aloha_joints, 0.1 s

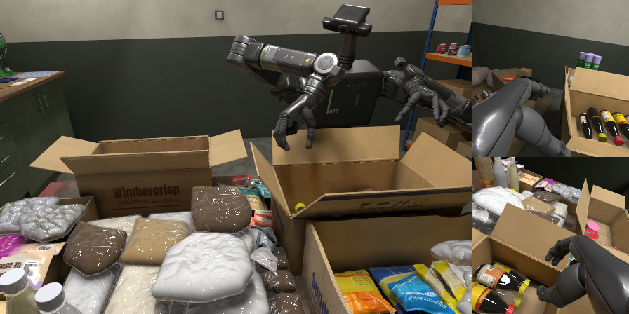R joints -34 137 55 99 81 -96 142, 578 -332 257, 37 3 -93, 1 -100 -3, 45, tips 15 17 124, 24 77 125, 7 77 125, -10 40 66, -22 39 60. L joints 84 35 -52 142 29 -101 114, 485 63 280, 51 -59 -63, -85 -45 -27, 96, tips 15 12 123, 21 -106 124, 4 -106 125, -13 -107 122, -28 -104 102. Torso joints 147. Camera 1316 -563 577, -90 8 -42, 10 99 -2
[1.462, 0.619, -0.899, 2.472, 0.503, -1.760, 1.992, 1.00, 0.015, 0.012, 0.123, 0.021, -0.106, 0.124, 0.004, -0.106, 0.125, -0.013, -0.107, 0.122, -0.028, -0.104, 0.102, -0.585, 2.395, 0.963, 1.726, 1.417, -1.684, 2.474, 0.46, 0.015, 0.017, 0.124, 0.024, 0.077, 0.125, 0.007, 0.077, 0.125, -0.010, 0.040, 0.066, -0.022, 0.039, 0.060, 0.147]

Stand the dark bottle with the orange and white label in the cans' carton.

[1.465, 0.619, -0.897, 2.473, 0.506, -1.762, 1.992, 1.00, 0.015, 0.012, 0.123, 0.021, -0.106, 0.124, 0.004, -0.106, 0.125, -0.013, -0.107, 0.122, -0.028, -0.104, 0.102, -0.716, 2.439, 0.981, 1.643, 1.405, -1.602, 2.534, 0.47, 0.015, 0.017, 0.124, 0.023, 0.077, 0.125, 0.007, 0.077, 0.125, -0.010, 0.040, 0.066, -0.021, 0.039, 0.060, 0.147]
